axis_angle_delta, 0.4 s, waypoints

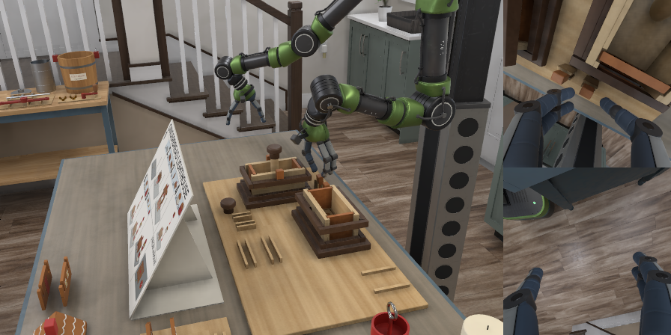R 569 -399 -15, 0 0 -100, 100 0 0, 126, tips 0 -75 146, 12 74 147, -12 74 147. L 358 275 81, -15 11 -98, 54 -83 -18, 36, tips 0 27 145, 12 -26 147, -12 -27 147. Base. Camera 554 1509 699, 0 -90 -44, -100 2 -4

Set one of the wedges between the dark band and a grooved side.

right position: 0.0 0.0 0.0
left position: 0.0 0.0 -1.3; rotation: -0.99 -0.02 0.12 0.5; index: 0.0 0.0 0.0; middle: 0.0 0.0 0.0
base: 0.0 0.0 0.0
